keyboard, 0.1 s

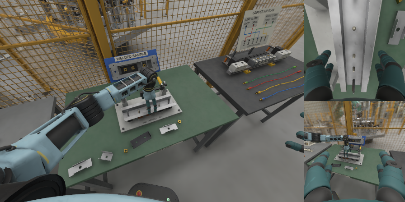R 367 255 134, -62 21 76, 78 3 62, 112, tips 19 -66 131, 19 66 131, -19 66 131, -19 -66 131. L -19 580 451, -1 100 0, 36 1 -93, 108, tips 19 62 131, 19 -62 132, -19 -62 132, -19 62 132. Base. Camera 1506, 0 77 63, 100 0 0

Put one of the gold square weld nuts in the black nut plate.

L> w1 z3 middle 0 -1 -1 ring 0 1 -1
